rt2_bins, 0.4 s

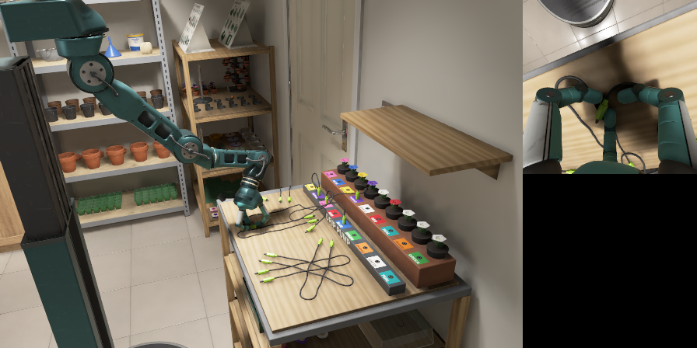R 480 45 10, 0 0 -100, 78 62 0, 26, tips 0 -21 136, 18 11 136, -18 11 136. Base. Camera 206 -1185 808, 23 87 -43, 96 -28 -5

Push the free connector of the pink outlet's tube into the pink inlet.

0 128 128 128 128 128 128 232 128 133 128 124 125 128 132 125 128 128 128 128
